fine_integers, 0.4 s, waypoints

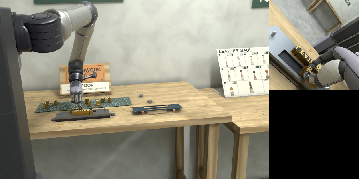R 381 -214 43, -10 -1 -99, -99 3 10, 5, tips 13 27 104, 14 50 106, 5 38 53, -8 36 47. Base. Camera -750 -312 435, 95 -12 -28, -14 -99 -3
38149,-21446,4327,21271,-22017,-973,497,1325,2657,10425,1364,5004,10558,505,3824,5282,-816,3567,4671,0,0,0

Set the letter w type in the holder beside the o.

38200,-21406,3878,21539,-22298,-453,0,1477,3831,10047,1516,3784,10143,502,3824,5270,-814,3571,4663,0,0,0
